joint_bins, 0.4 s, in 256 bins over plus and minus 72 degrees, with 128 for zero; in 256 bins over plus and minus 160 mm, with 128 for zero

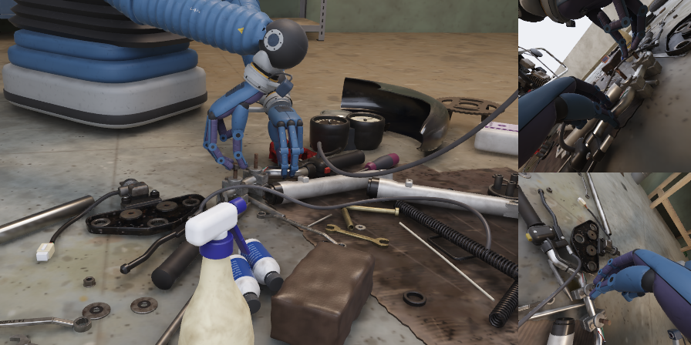R joints 48 7 -5 56 -8 -109 147, 749 -359 93, 5 6 -100, -85 -53 -8, 10, tips 16 27 145, 24 53 142, 6 52 141, -9 36 58. L joints 49 -3 -55 44 -5 -1 27, 778 -217 34, 33 -30 -90, -66 60 -44, 19, tips 14 -25 145, 23 -59 142, 6 -58 143, -9 -35 58. Torso joints 74. Camera 1291 -1135 442, -50 79 -37, 84 54 3

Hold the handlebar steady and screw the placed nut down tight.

118 144 100 149 131 151 69 39 128 124 128 128 132 128 128 132 128 128 128 128 128 128 128 128 128 128 128 8 129 127 127 128 128 128 128 128 128 128 128 128 128
